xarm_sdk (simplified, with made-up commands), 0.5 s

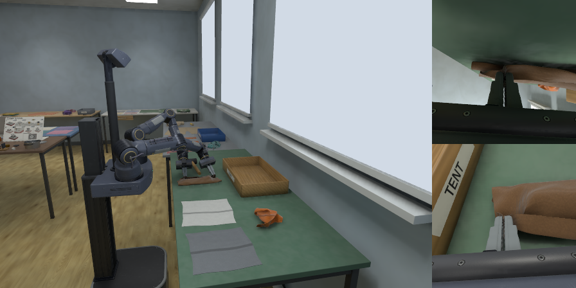R 584 65 35, 32 -69 -65, -95 -26 -19, 2. L 391 65 34, 2 -84 -54, 100 2 0, 2. Base. Camera 312 -1622 688, 17 95 -25, 99 -17 0
right.set_servo_cartesian([584.1, 65.4, 34.7, -163.5, -47.4, -87.1])
right.set_gripper_position(16)
left.set_servo_cartesian([390.9, 65.0, 33.5, 179.9, 57.3, 91.1])
left.set_gripper_position(15)
base.move(0.0, 0.0, 0.0)

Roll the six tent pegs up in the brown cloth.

right.set_servo_cartesian([586.9, 66.5, 35.0, -163.4, -47.4, -87.1])
right.set_gripper_position(186)
left.set_servo_cartesian([387.8, 66.2, 33.2, 179.8, 57.3, 91.1])
left.set_gripper_position(185)
base.move(0.0, -0.1, 0.0)
